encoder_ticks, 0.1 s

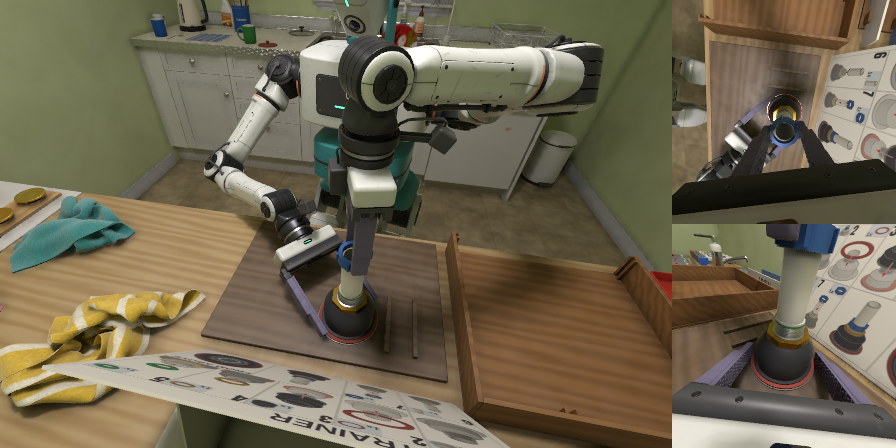R joints 47 19 -63 99 -137 38 8, 524 141 846, 44 80 -41, 87 -49 0, 112. L joints 119 25 -106 74 -64 95 165, 523 148 1008, 0 0 -100, 88 47 0, 51. Torso joints 270. Base. Camera 847 240 1357, -70 -28 -66, -39 92 3
2580,2266,1327,3179,495,2481,2135,112,3406,2328,846,2887,1323,3128,3924,51,270,0,0,2048

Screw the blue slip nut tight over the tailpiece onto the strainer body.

2581,2266,1325,3178,496,2485,2135,103,3385,2337,838,2912,1309,3100,3934,41,270,0,0,2048
